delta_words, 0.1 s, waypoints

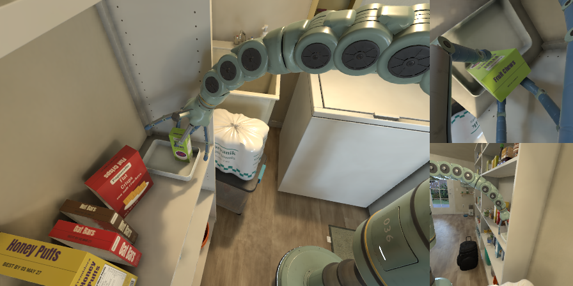R -129 549 490, -49 86 12, 24 0 97, 53, tips 0 -34 191, 111 -36 186, 19 26 192, -19 26 191, -112 -36 185. Camera 676, -1 77 64, 100 1 0

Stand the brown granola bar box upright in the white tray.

R away 1 open 3t500498500i513496491m501502500r498502500l484494489
